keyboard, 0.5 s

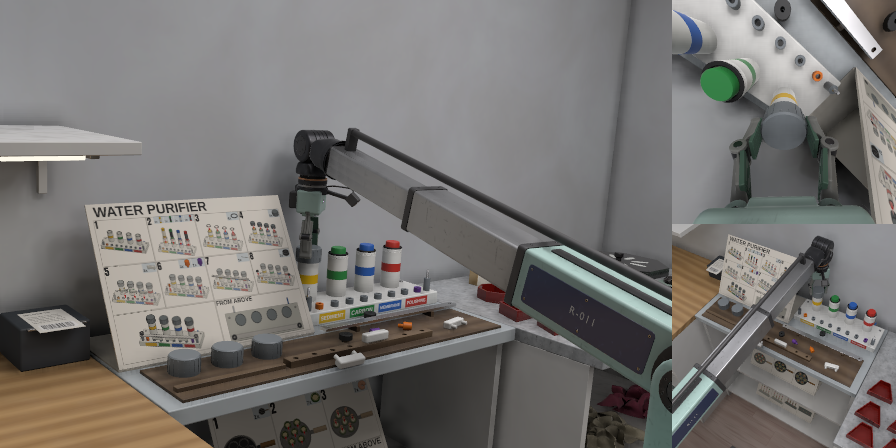R -39 353 1678, 0 100 0, -18 0 -98, 53. Base. Camera 495, 1 17 99, 100 -6 0

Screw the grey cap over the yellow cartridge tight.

> r1 e36 x10
